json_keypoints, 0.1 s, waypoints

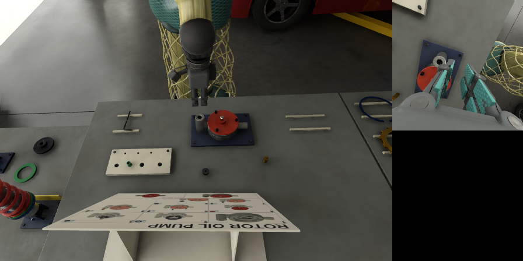R 630 -284 130, -11 2 -99, -92 39 11, 26. Base. Camera 1091 -475 632, -55 20 -81, 42 91 -6
{"arm": {"points": [643.0, -286.4, 249.7, 650.9, -292.6, 128.0, 609.0, -274.9, 132.9]}, "base": [0.0, 0.0, 0.000]}

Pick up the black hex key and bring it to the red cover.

{"arm": {"points": [630.8, -373.9, 240.4, 617.8, -356.6, 120.2, 574.0, -357.8, 133.5]}, "base": [0.1, 0.0, 0.001]}
